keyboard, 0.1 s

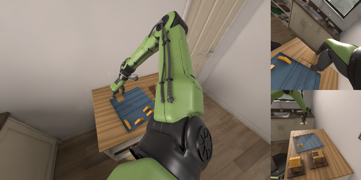R -119 493 417, -1 100 1, -84 0 -54, 26, tips 15 18 125, 15 74 126, 6 44 67, -10 41 59. Base. Head -52 46. Camera 737, 0 72 69, 100 0 0

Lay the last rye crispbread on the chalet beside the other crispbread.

> r1 s1 x15
